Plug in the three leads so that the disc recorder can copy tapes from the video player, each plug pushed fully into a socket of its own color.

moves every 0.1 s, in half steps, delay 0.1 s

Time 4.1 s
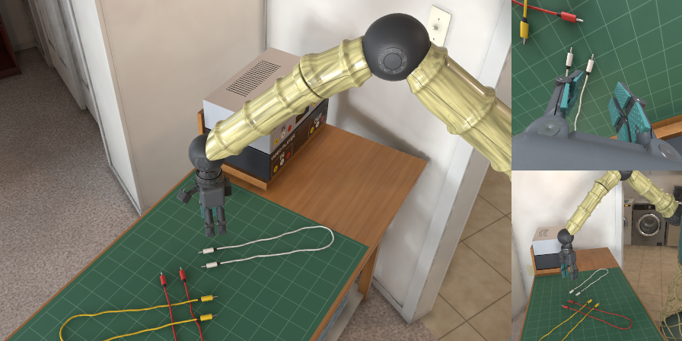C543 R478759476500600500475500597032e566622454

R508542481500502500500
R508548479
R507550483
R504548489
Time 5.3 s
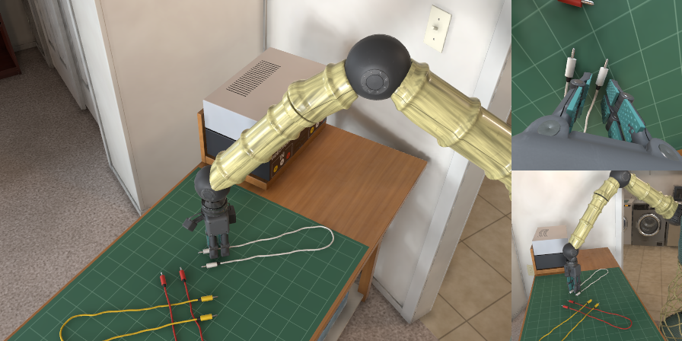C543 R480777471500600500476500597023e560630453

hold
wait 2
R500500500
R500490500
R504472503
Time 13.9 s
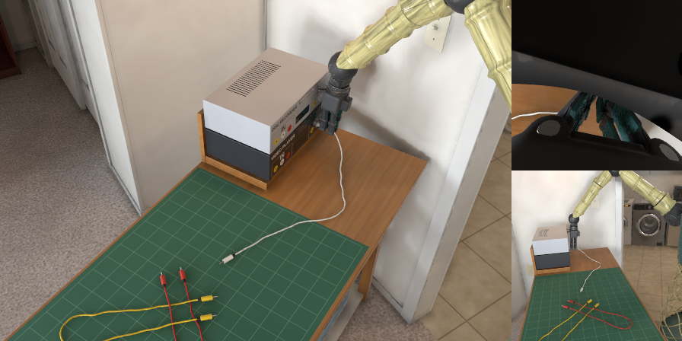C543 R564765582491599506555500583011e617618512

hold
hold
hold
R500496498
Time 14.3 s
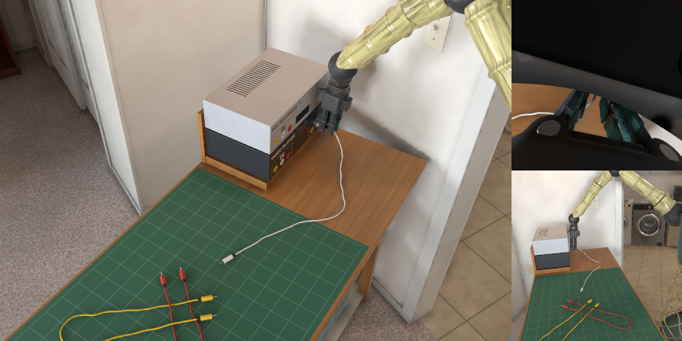C543 R564765582491599506555500583023e617618512

R502488498502500502500
R505478495
R512464490
R516456479
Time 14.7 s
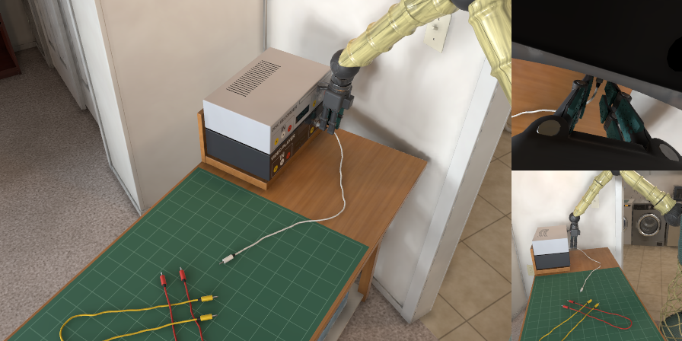C543 R565762581490599506555500583023e618616511

R516456458
R504464436504496503500
R477478412509490508500
R458492399512484512500
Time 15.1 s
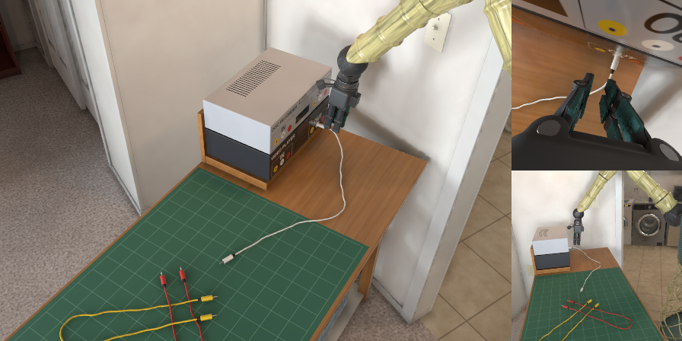C543 R565753567487599509552499585023e622604501

R446500395517478515500
R440502397522470514500
R437502399521464508500
R433504398516462503500
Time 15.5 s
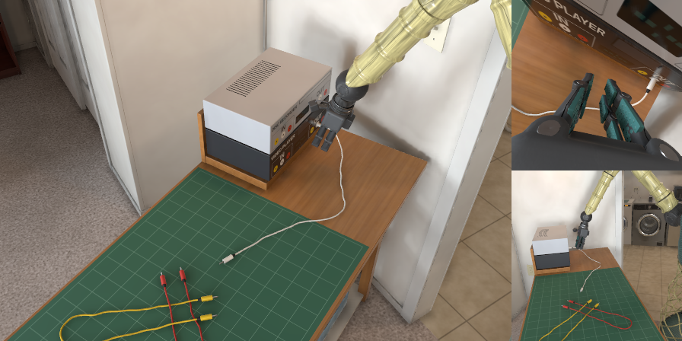C543 R552754545475595520533490594023e616598489

R429506398511460496500
R428506403510460492500
R426506405508462489500
R424506405508462489500
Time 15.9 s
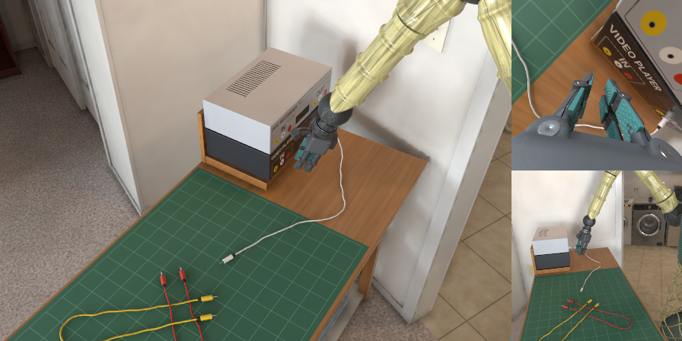C543 R538755526473594520507481598023e606597479

R424506405508460489500
R424504405506460487521
R424504407505460487500
R426506407501460484500
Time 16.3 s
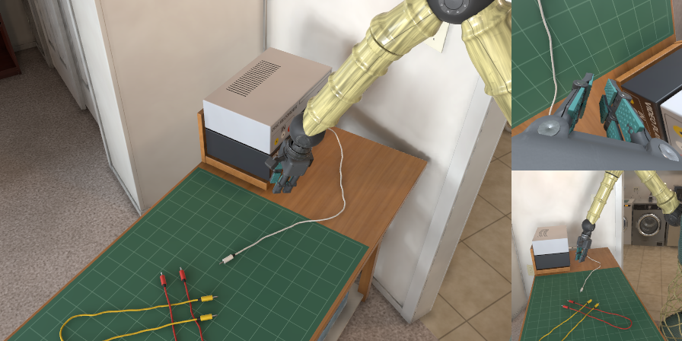C543 R520756505477596518476476594023e593599464

R428508405494462479500
R428508405489466473500
R430510408484472475500
R438514415484478479500
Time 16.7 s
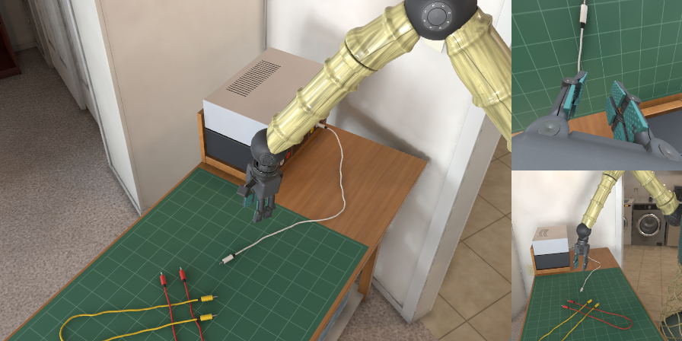C543 R504758484490599508448487584044e584604460

R446518427488486486500
R456522441492492490500
R469526458
R480526474
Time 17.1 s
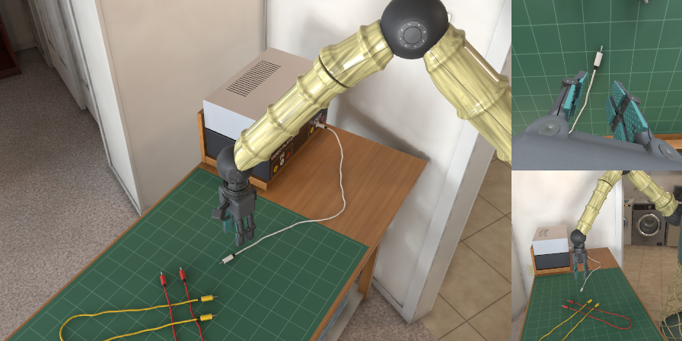C543 R493762469500600500439500579044e575614461

R492518488
R497508495
R500504500
hold
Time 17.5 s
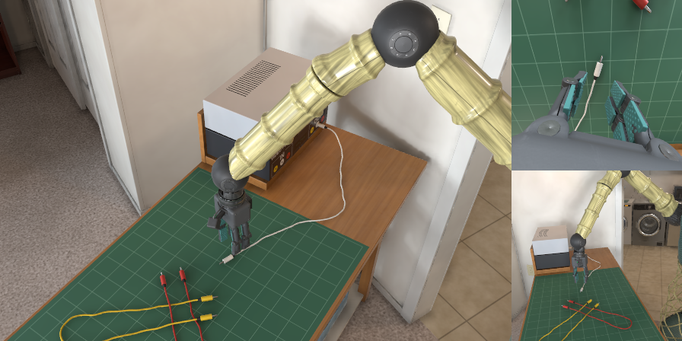C543 R491766467500600500439500579044e571618460

hold
hold
R501506496500500500484
R501514492
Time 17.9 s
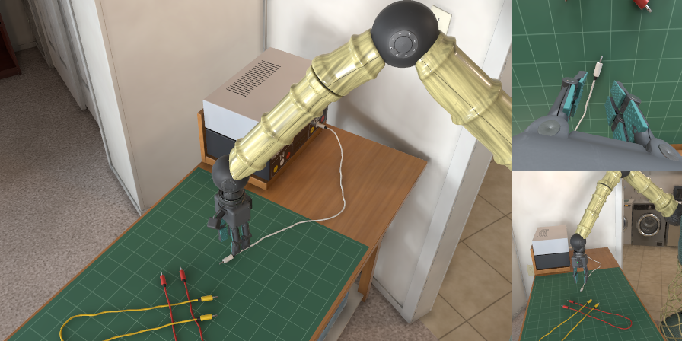C543 R491766467500600500439500579044e571618460

R501526492
R501534494
R501536496
R500534498
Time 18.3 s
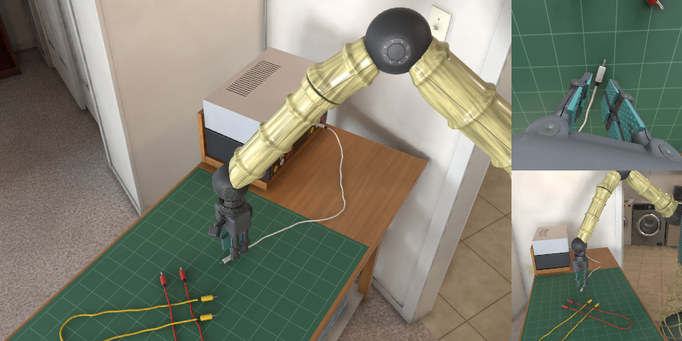C543 R491773466500600500439500579028e568622459

R500526498
R500514500
R500506500
R500504500
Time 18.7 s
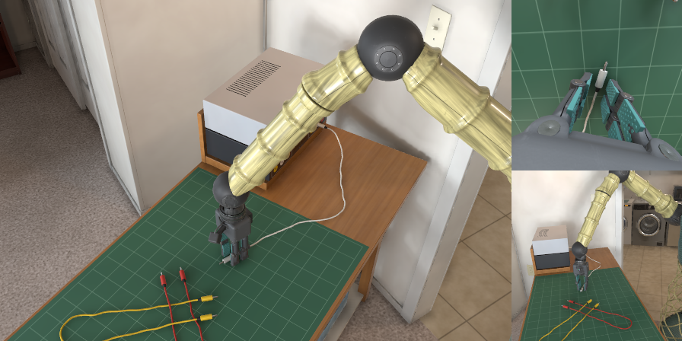C543 R491777466500600500439500579028e566624459

hold
R500504500500500500490
R500504500500500500490
R500504500500500500490
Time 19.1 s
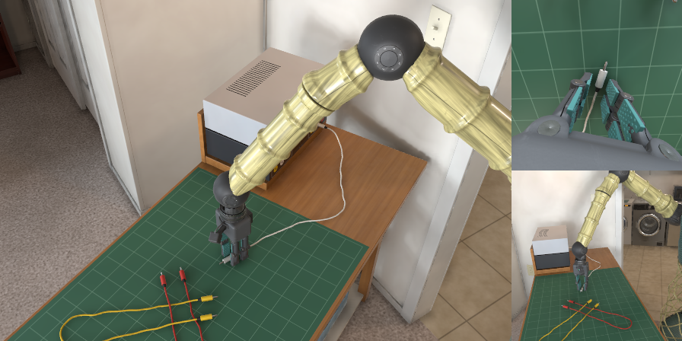C543 R491777466500600499439500579022e566625460

R500504498500500500482
hold
hold
hold
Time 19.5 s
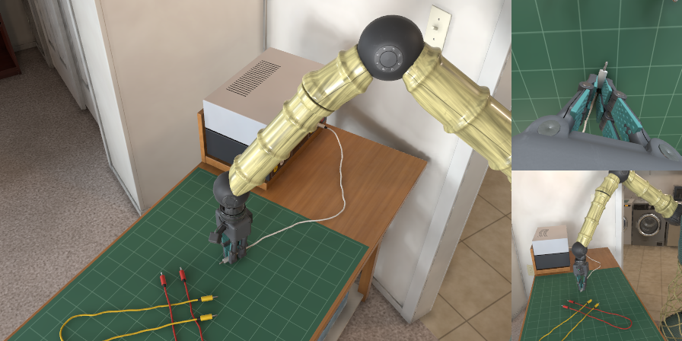C543 R491777466500600500439500579010e566625460

hold
R500496500
R502488500
R502472500
R504454503502500500500
R512440514503504505500
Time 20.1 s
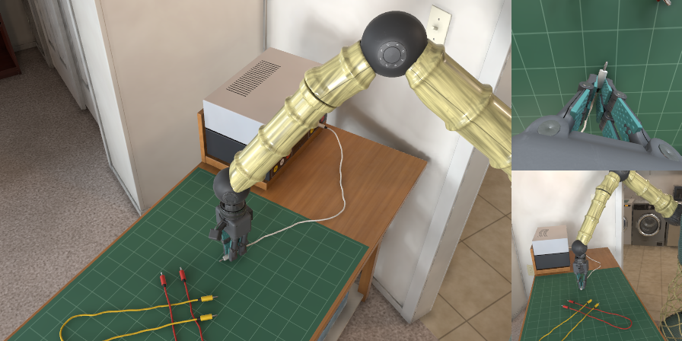C543 R492773466500600500439500579010e567623460

R524434527506510511500
R540434548511520527500
R553440565515534537500
R562444572510546536500
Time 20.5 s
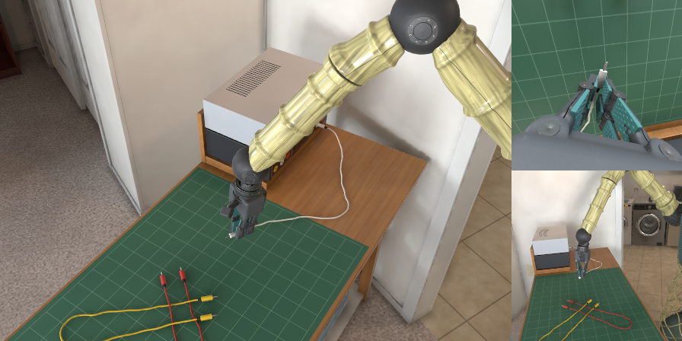C543 R500758476482598509454484587010e581605454

R565448577501552529500
R568454584490556519500
R570456584486558512500
R571456580484558507500
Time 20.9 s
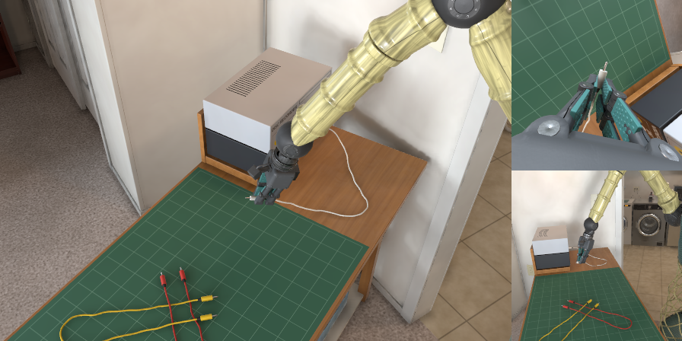C543 R515747494471595514497484599010e595594457

R569454578483556505500
R569454578478556496500
R571456580475556483500e532486512
R567460577475546471500e506498501
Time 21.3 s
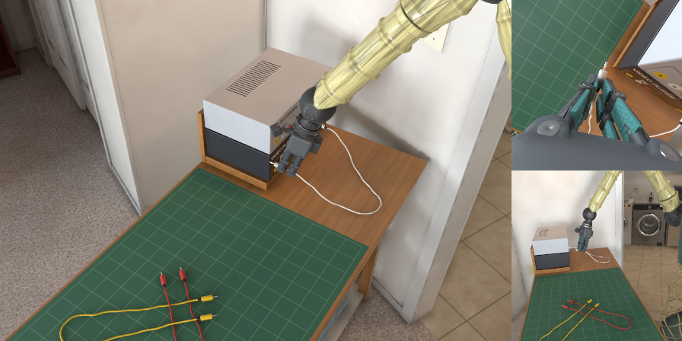C543 R529738509476596511534497594010e606589462

R560462570478534465500e491508506
R551470566485522471500e491512517
R539482564493512482500e498510524
R523498551498504491500e495512526
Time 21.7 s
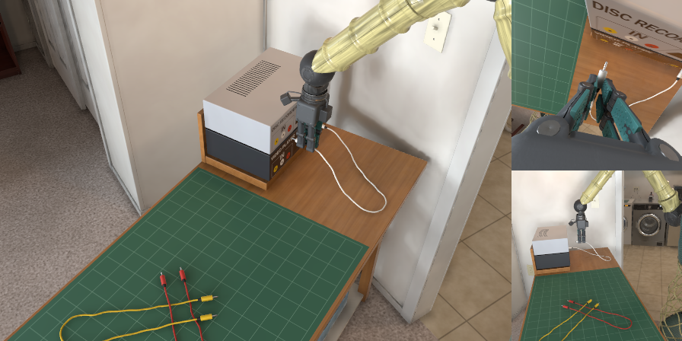C543 R541731525498600500555501584010e608589465

R505508538e492514523
R496512522e489514514
R496510509e493510507
Re498504502
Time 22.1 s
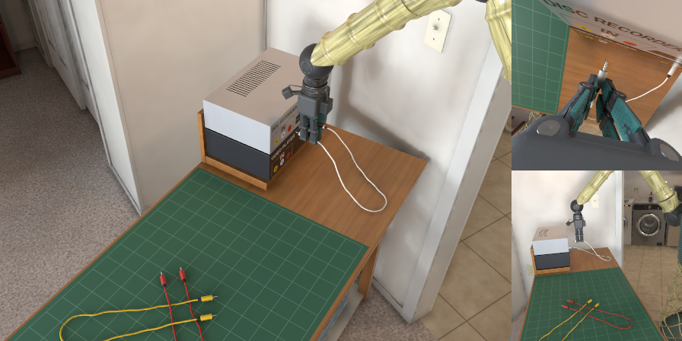C543 R543733532500600500555500583010e607592470

hold
R498498498
hold
hold
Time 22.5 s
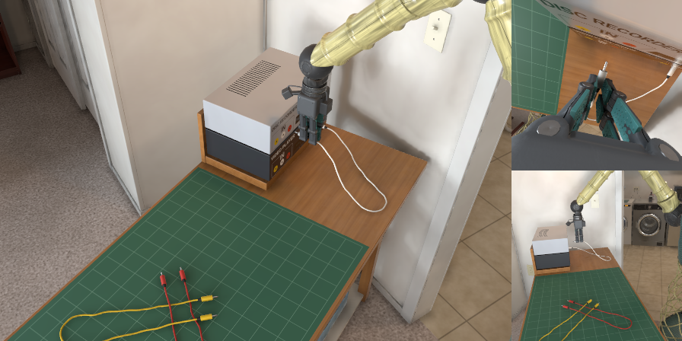C543 R543733532500600500555500583010e606593471

hold
R498500498
R494504497
R490508498
R486510499
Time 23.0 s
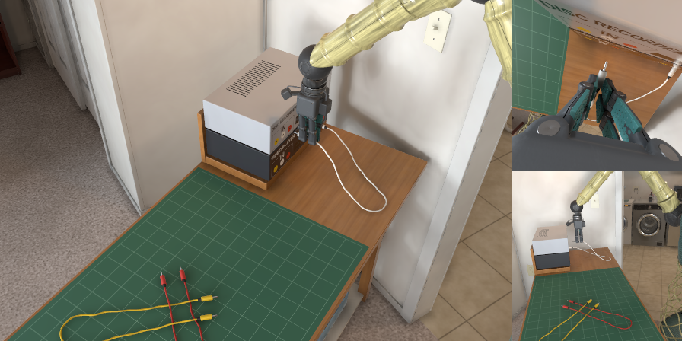C543 R542734532500600500555500583010e605594471

R484512501
R481514503
R483510505500500502500
R484508507
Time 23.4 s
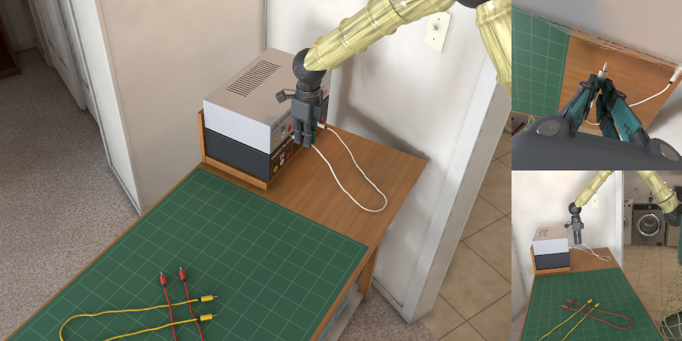C543 R539737533500600500555500583010e602596472

R491504506
R493502503
hold
hold
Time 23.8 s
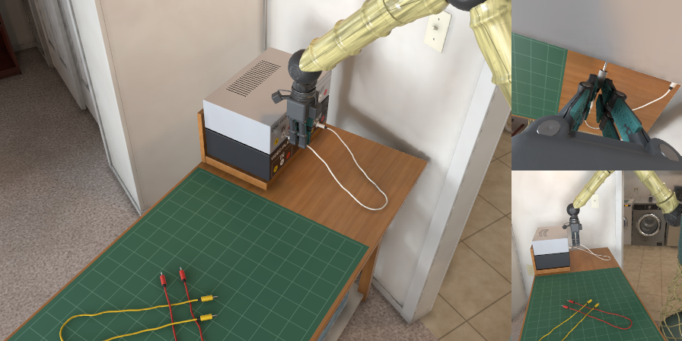C543 R536738534500600500555501583010e601598473

hold
R500498502
R495498503
R493498505
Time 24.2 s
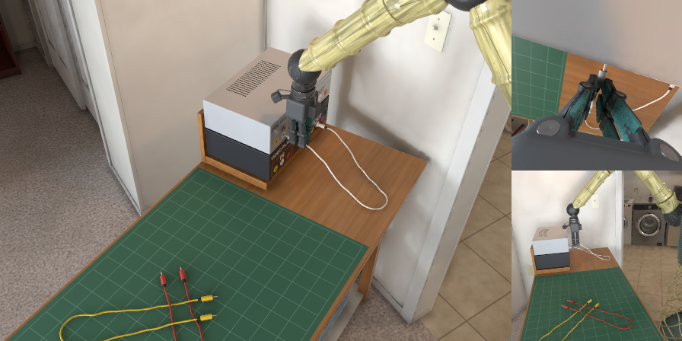C543 R536738534500600500555501583010e601598474

R493498505
R493498505
R489498506
R488496508
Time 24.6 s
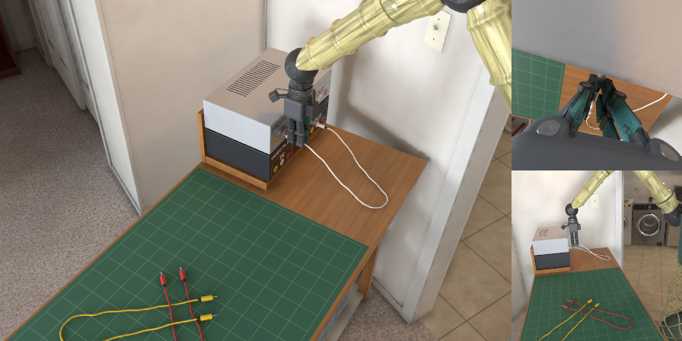C543 R534738535500600499555501583010e600599474

R489496506
R491496506
R489496506
R486496508
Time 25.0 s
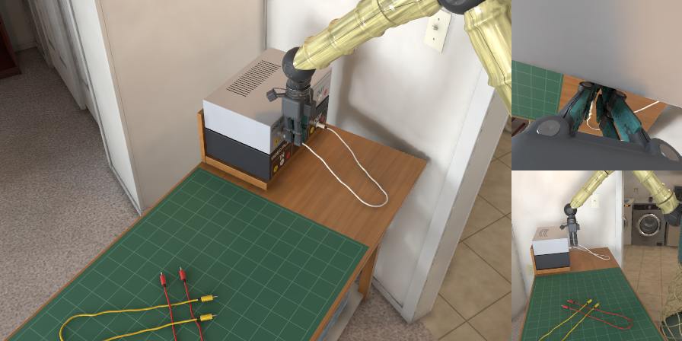C543 R533738536501600499555501583010e599600475

R484496509
R486496510
hold
R491496504
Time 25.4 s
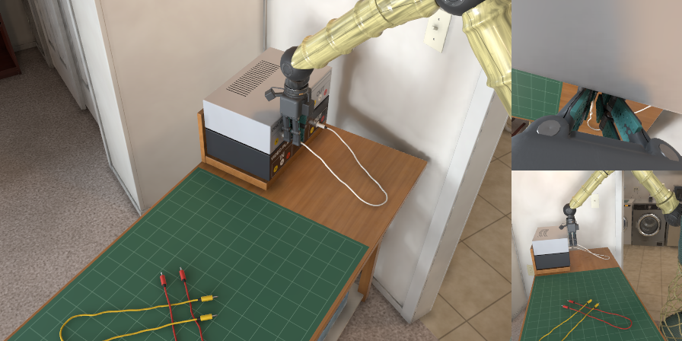C543 R532738537501600498555501583010e598601476

R495496503
R500496500
hold
hold
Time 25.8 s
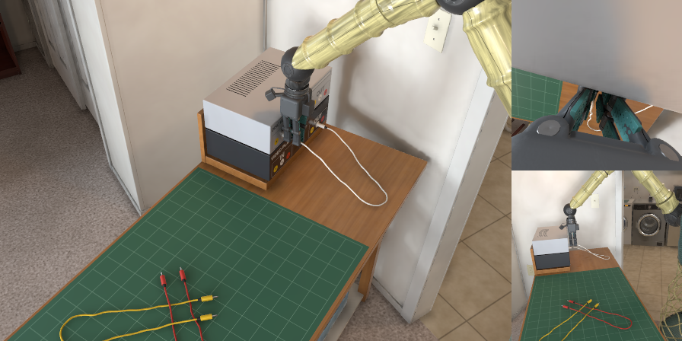C543 R532738537500600499555501583010e599600475

R500498498500500500500
hold
hold
hold
R500498498500500500512
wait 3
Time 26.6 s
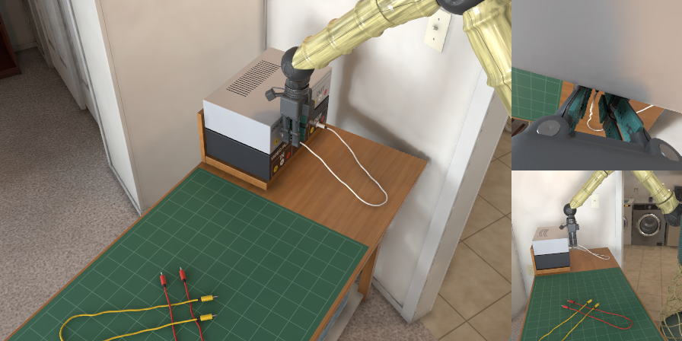C543 R532738537500600499555501583023e599600475

hold
R502494498
R502484498502500500500
R509470494
R517460485
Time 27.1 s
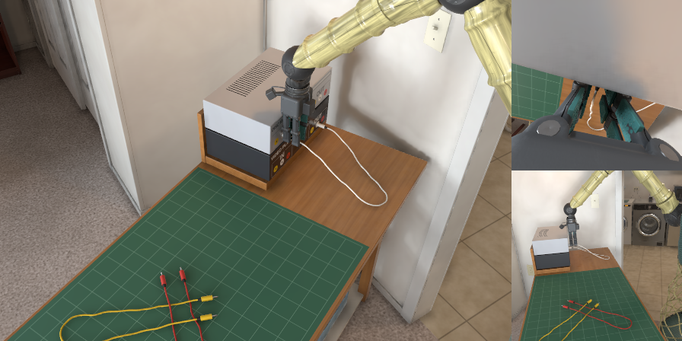C543 R533737537500600500555500583023e599599474

R515460464502502500500
R503468442504504503500
R476490418511516508500
R452512406518530513500
